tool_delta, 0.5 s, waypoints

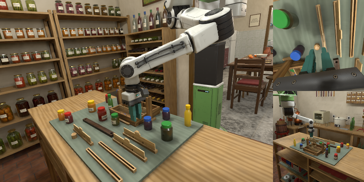R -30 307 613, 0 100 1, -74 1 -68, 20. Base. Camera 430, -3 29 96, 100 9 0

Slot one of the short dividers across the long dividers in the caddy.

R521522523500500500500 B500500500
